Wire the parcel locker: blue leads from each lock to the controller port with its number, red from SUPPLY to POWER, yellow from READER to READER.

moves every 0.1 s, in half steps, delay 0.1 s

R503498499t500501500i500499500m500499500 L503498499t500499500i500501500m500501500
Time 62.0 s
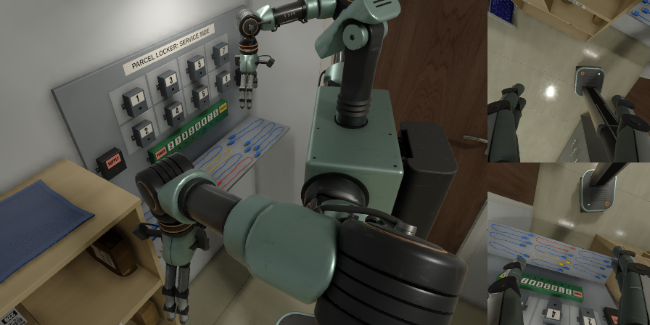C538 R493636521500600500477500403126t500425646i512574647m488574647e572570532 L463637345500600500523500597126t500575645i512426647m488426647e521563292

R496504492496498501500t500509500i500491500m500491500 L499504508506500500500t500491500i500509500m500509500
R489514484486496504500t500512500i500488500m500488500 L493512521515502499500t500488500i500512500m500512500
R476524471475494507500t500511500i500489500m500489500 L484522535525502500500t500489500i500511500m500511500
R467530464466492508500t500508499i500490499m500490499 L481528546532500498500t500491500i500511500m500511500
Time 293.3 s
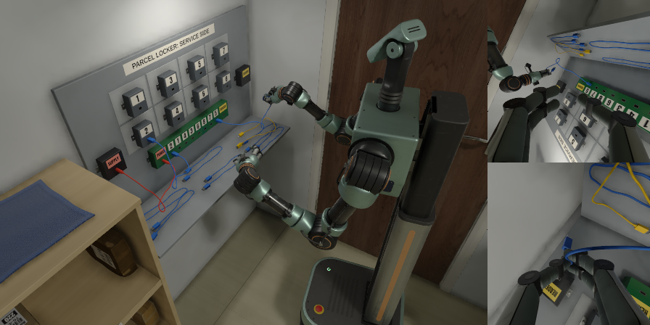C538 R515702640459547578450560437000t500495645i512501646m488504647e602721581 L488703527501522597409541492026t500522645i512478647m488479646e552729445

hold
R495500488492498499500
R488504477481494500500
R481506467473492500500
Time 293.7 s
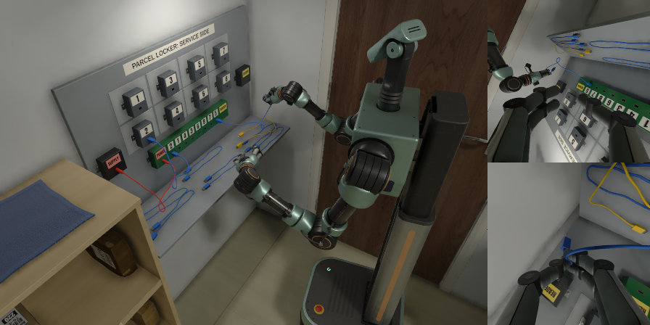C538 R514702638458550576451557435000t500495645i512501646m488504647e601720581 L488703527501522597409541492026t500522645i512478647m488479646e552729445

R479508462466490500500
R476510458463490498500
R478510459463490498500
R476510458463490498500
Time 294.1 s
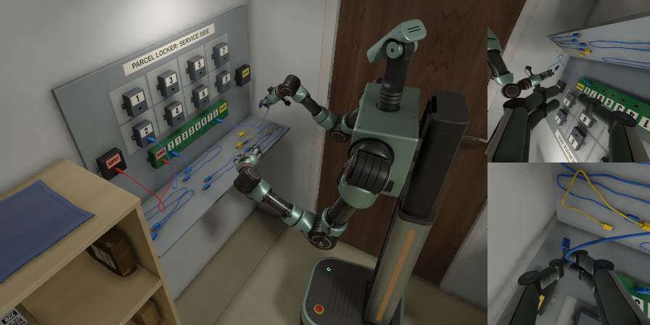C538 R509705630454567559456540420000t500495645i512501646m488504647e596718583 L488703527501522597409541492026t500522645i512478647m488479646e552729445

R478510459463488498500
R474512458463488498500
R471514459463486496500
R462520460466480495500
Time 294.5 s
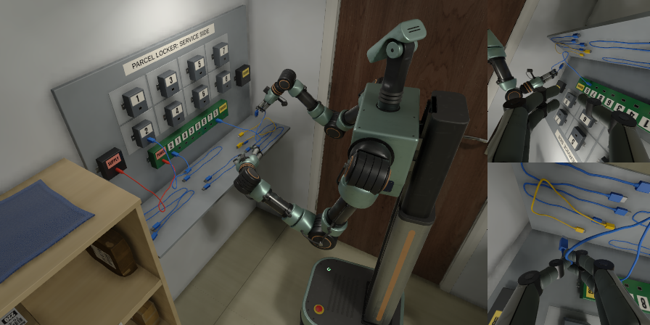C538 R503708622451579536463518409000t500496645i512501646m488504647e591714586 L488703527501522597409541492026t500522645i512478647m488479646e552729445

R454524466473476493500
R448530473480470489500
R444532478487466487500
R442532483493464489500
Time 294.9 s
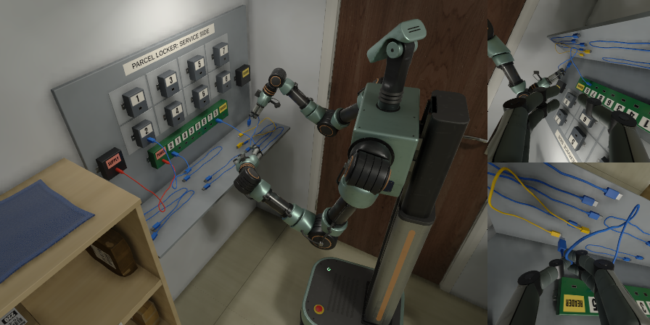C538 R493714615452587512481503402000t500496645i512501646m488504647e583711585 L488703527501522597409541492026t500522645i512478647m488479646e552729445

R443532488497464489500
R442534490499464489500
R444534490499464489500
R453536491501470490500
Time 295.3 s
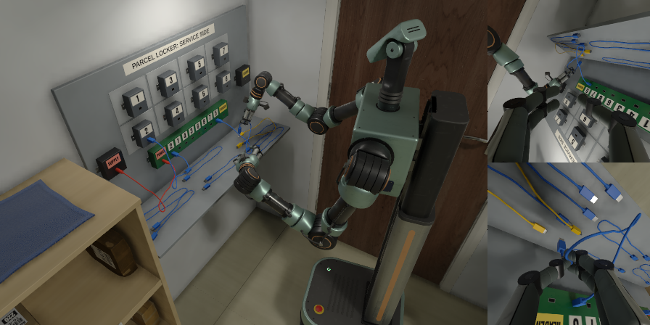C538 R481722612458591497507500400000t500496645i512501646m488504647e571705582 L488703527501522597409541492026t500522645i512478647m488479646e552729445

R464538495501478490500
R480540496502488494500
R494538498501496496500
R504538499501500496500
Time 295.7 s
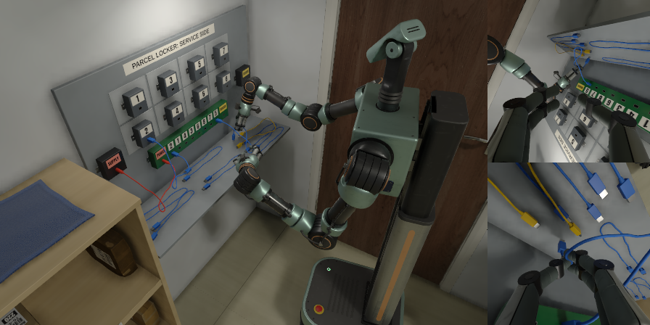C538 R475730611465593492521500402000t500496645i512501646m488504647e563698580 L488703527501522597409541492026t500522645i512478647m488479646e552729445

R507534498
R512530495
R516528495
R518524495
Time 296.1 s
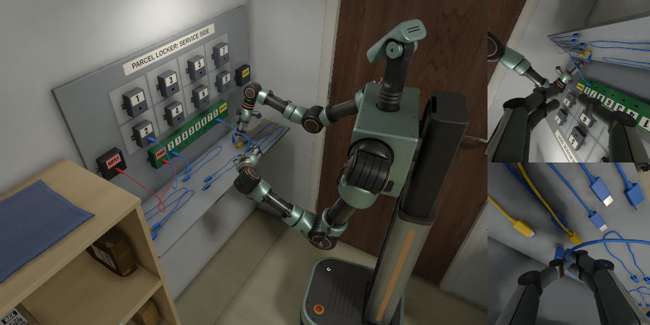C538 R476737611466594493521500402000t500496645i512501646m488504647e564700579 L488703527501522597409541492026t500522645i512478647m488479646e552729445

R519524494
R519522494
R519522494
R516518495
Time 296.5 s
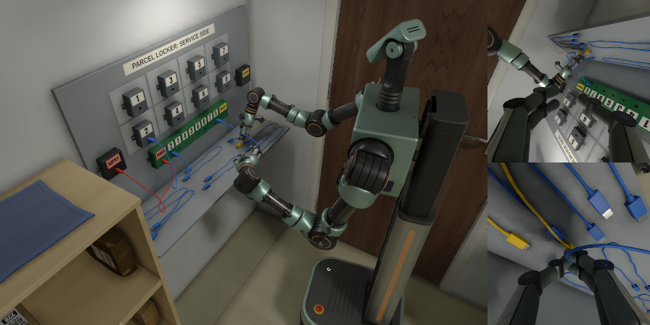C538 R480743610466594493521500402000t500496645i512501646m488504647e568705578 L488703527501522597409541492026t500522645i512478647m488479646e552729445

R512512495
R507504498
hold
hold
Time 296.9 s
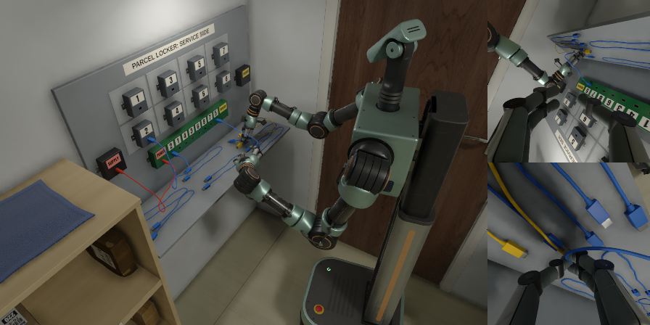C538 R482745610466594493520500402000t500496645i512501646m488504647e570707578 L488703527501522597409541492026t500522645i512478647m488479646e552729445

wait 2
R501500496t500513493i500491495m500488494
Rt500501497i500503498m500499497
R501492498t500487500i500516500m500512499
R502480501t500482501i500521501m500517500
R499472502t500479502i500522502m500520501
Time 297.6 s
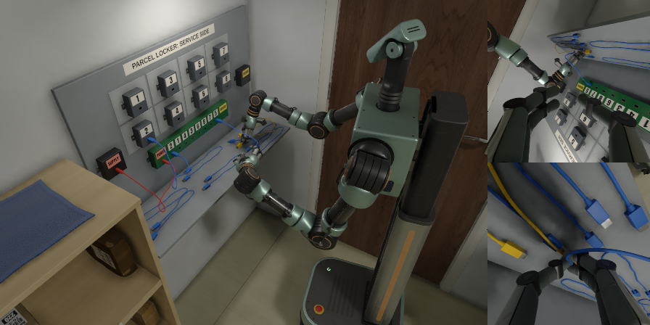C538 R482745609466594493520500402000t500495644i512503645m488505646e570707578 L488703527501522597409541492026t500522645i512478647m488479646e552729445

R495468503t500487501i500512501
R487462506499504502500t500496500i500504500m500505500
R485464508499510504500m500499500
R487476508497520510500t500502500i500498500m500498500
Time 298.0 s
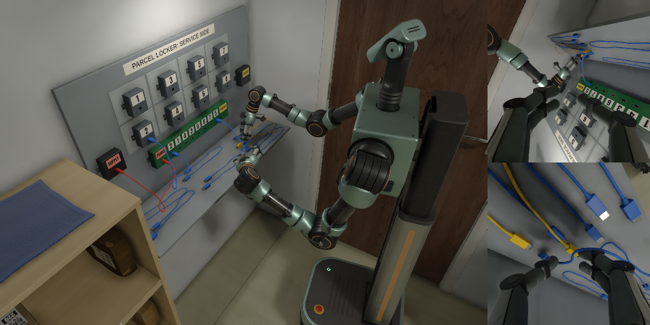C538 R480739610466594493520500402031t500475646i512522647m488523647e568705579 L488703527501522597409541492026t500522645i512478647m488479646e552729445

R490494505495530515500t500508497i500494498m500494498
R492506504494534517500t500501500i500499500m500499500
R493508502494534519500i500501500
R491508501494534519500m500502501
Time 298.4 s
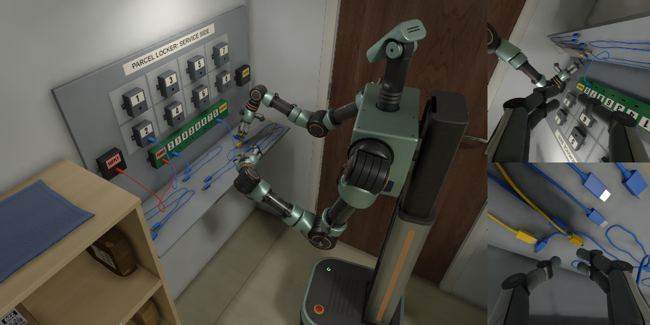C538 R477737612457590497501498400022t500480644i512519646m488519646e571707579 L488703527501522597409541492026t500522645i512478647m488479646e552729445

R491508501494534517500
R491508503494534517500
R491508503494534517500
R491508501494534519500
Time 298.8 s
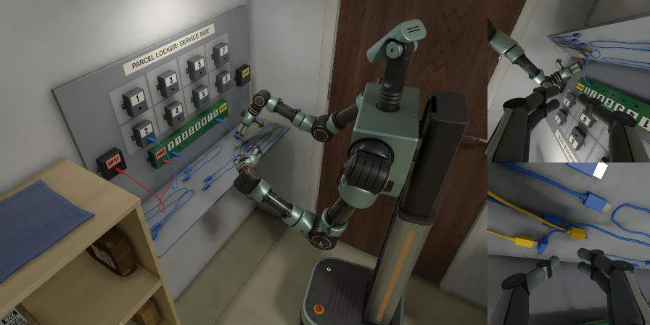C538 R475739613446584506478492403026t500478645i512521646m488521647e575712576 L488703527501522597409541492026t500522645i512478647m488479646e552729445

R491506501494532517500
R491506503494534517500
R489508503494534517500
R489508501496534520500
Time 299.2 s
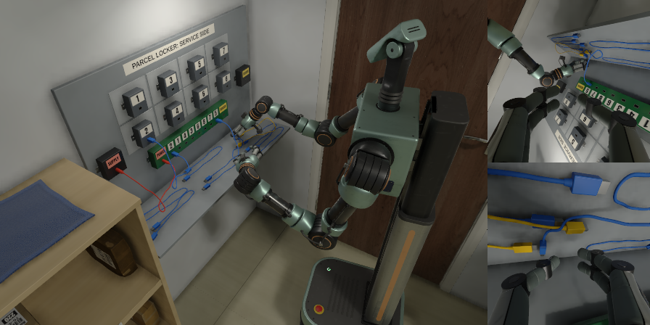C538 R472741615439578516457484411027t500478645i512521646m488521647e578716572 L488703527501522597409541492026t500522645i512478647m488479646e552729445

R491506501496532518500
R493504502495528515500
R496504501497520510500
R498502499498510506500
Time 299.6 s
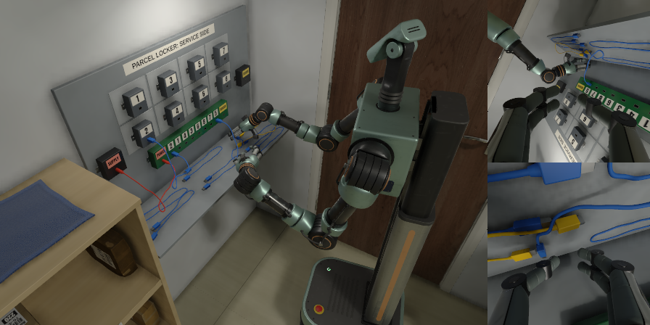C538 R470743615435571528440475424027t500478645i512521646m488521647e579719567 L488703527501522597409541492026t500522645i512478647m488479646e552729445

hold
hold
hold
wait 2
R508498507499510497500t500503500i500499500m500498500
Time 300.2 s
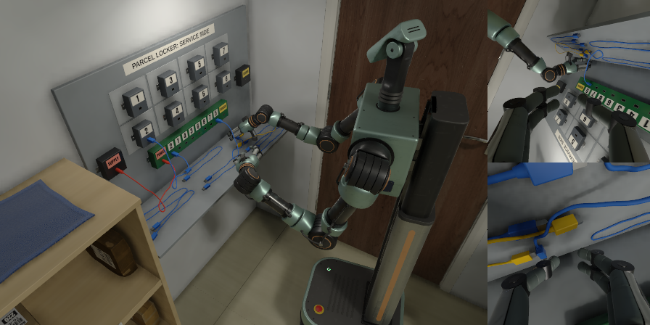C538 R470743616434569530437473427027t500478645i512521646m488521647e579719566 L488703527501522597409541492026t500522645i512478647m488479646e552729445

R514498515497520495500t500510497i500493498m500493498
R522498522496528492500t500504499i500497499m500497499
R525500525494532492500t500499500i500499500m500500501
R525504525494534492500i500502501m500503501
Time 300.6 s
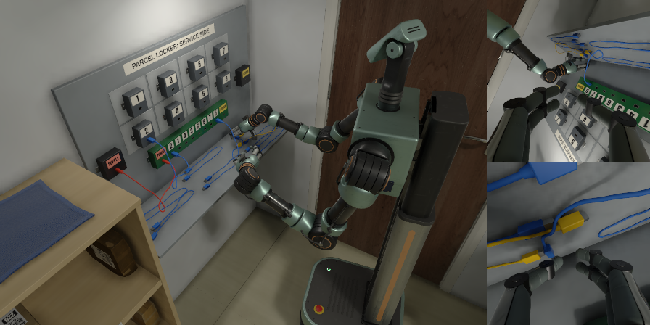C538 R472743618440572536429473435016t500484644i512517645m488517646e578719566 L488703527501522597409541492026t500522645i512478647m488479646e552729445

R522510522494530492500m500502501
R515516513497518495500i500501501
R506522506
R499524502
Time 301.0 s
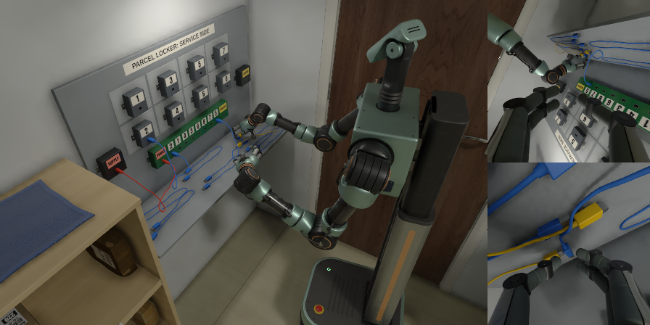C538 R476746623452576544416475451022t500480645i512519646m488519647e576717566 L488703527501522597409541492026t500522645i512478647m488479646e552729445

R496520505
R491508508500500500500
R491502510
R491498508
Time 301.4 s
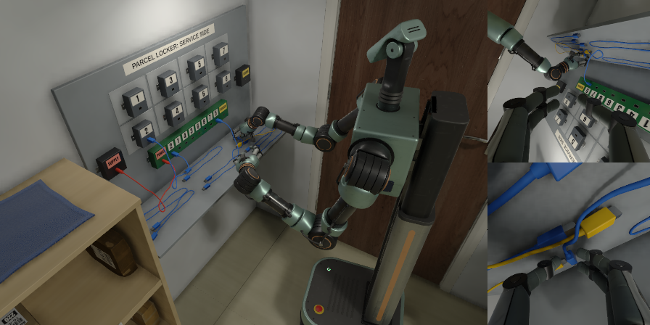C538 R475750624452576544416475452023t500480645i512520647m488519647e575717566 L488703527501522597409541492026t500522645i512478647m488479646e552729445

R494498506
hold
Rt500499501
hold
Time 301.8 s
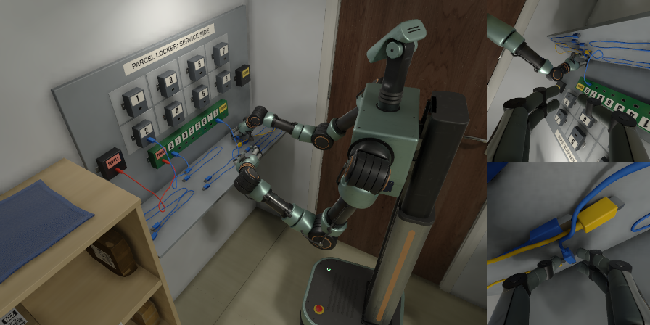C538 R474750626453576544416476452023t500480645i512520647m488519647e573715567 L488703527501522597409541492026t500522645i512478647m488479646e552729445

Rt500502499i500497499m500497499
Rt500513495i500489496m500489496
Rt500524489i500481493m500481493
Rt500527486i500478491m500478491
Rt500517492i500484494m500486495
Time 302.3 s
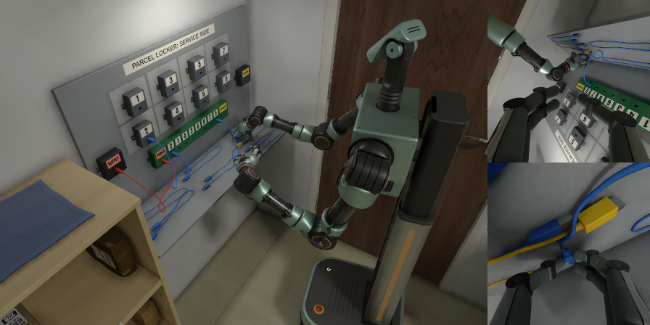C538 R474750626453576544416476452005t500489642i512512644m488511644e574715567 L488703527501522597409541492026t500522645i512478647m488479646e552729445

Rt500510497i500487496m500496500
R503500499t500514493i500478490m500493497
Rt500512494i500479490m500495498
R503492497t500514493i500477490m500493497
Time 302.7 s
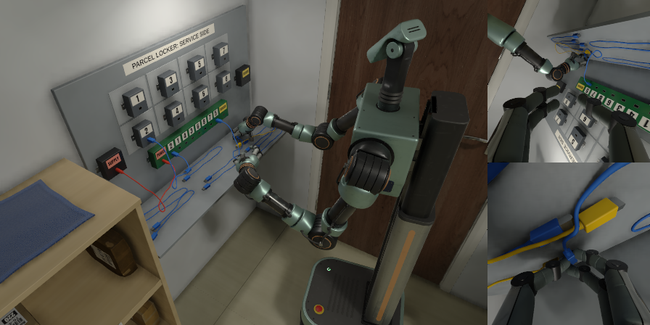C538 R474750626452576544416475452000t500494641i512514646m488502641e574715567 L488703527501522597409541492026t500522645i512478647m488479646e552729445

R503482497
R503470497t500512495i500479491m500495499
R506462496t500507497i500484493m500500501
R506468496t500507497
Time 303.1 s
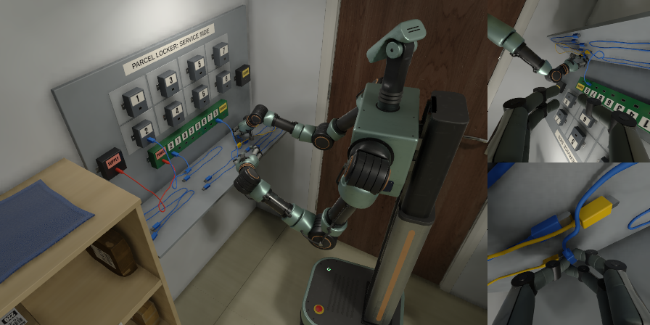C538 R474748626453576544416475452000t500493642i512513646m488500641e574715567 L488703527501522597409541492026t500522645i512478647m488479646e552729445

R505482497
Rt500509496i500483493m500498499
hold
hold
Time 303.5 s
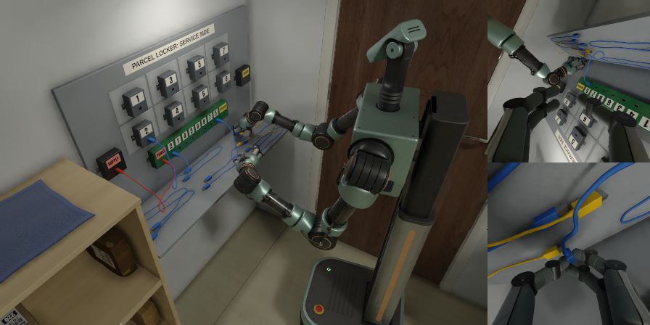C538 R475744625453576544416476452000t500492643i512513646m488501642e574715567 L488703527501522597409541492026t500522645i512478647m488479646e552729445

hold
hold
R511476493494502504500 L497514482492494504500
R520452485487506508500 L492534461486490510500
R527426481480508515500 L488552441480484515500
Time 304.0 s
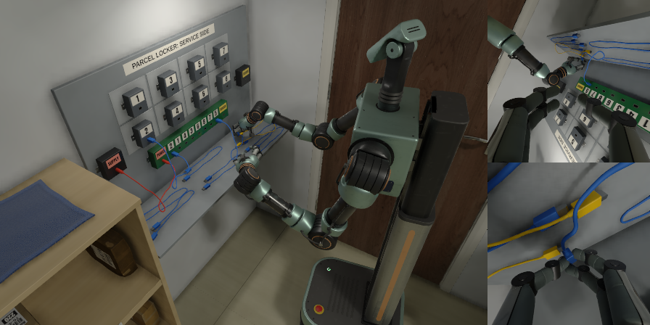C538 R475743625452576543416474452000t500492643i512512646m488501642e574716568 L488704526500524597409540490026t500522645i512478647m488479646e553730444

R529414476475510519500 L485562430477480518500
R530408474474508523500t500511495i500481491m500496498 L482570425475478519500
R528408471474506523500t500514493i500478490m500494497 L480572424473476519500
R528408467474504523500t500518491i500476488m500491495 L480570426474476517500
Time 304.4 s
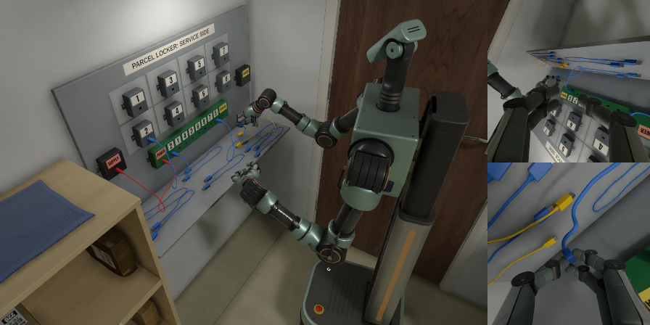C538 R481726620445576534418456463000t500492643i512512646m488501642e579716572 L484717512484538591407526473026t500522645i512478647m488479646e558732430

R529406463475504524500t500521488i500473486m500489494 L480568424474476517500
R532410460475504525500t500523486i500471484m500488493 L479568424474476515500
R531410457475502525500t500526484i500468482m500486492 L478570419472474514500
R531414457475500525500t500525484 L478570419474474515500
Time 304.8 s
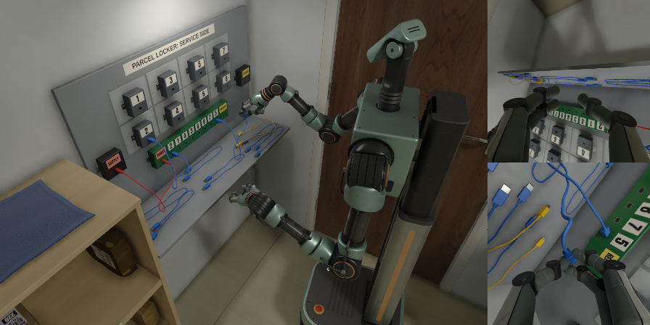C538 R486707613433570523426438475000t500493643i512512646m488498641e585715580 L479732497464551578411508454026t500522645i512478647m488479646e565731416

R528420459475500525500t500526484i500467481 L479566424474474515500
R522438465479502520500t500525484m500487492 L482554438479478514500
R515454473484500516500 L488538454484484510500
R507476485491500508500t500521488i500470483m500490494 L494520473492492506500
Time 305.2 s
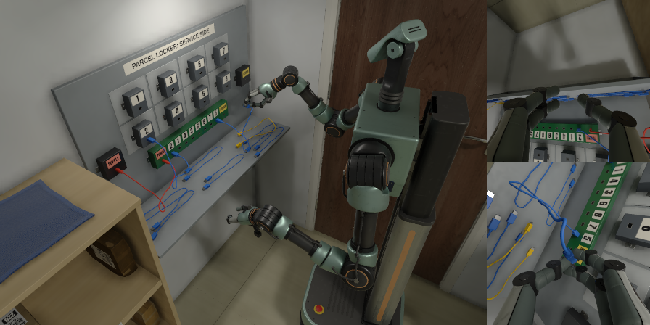C538 R491692604422561513438423488000t500494642i512513646m488497641e591713588 L473746481446558561421490440026t500522645i512478647m488479646e572729407

Rt500515492i500474487m500495497 L497506489
R501498498t500510496i500478490m500499500
Rt500508497i500480491m500500501
Rm500499500
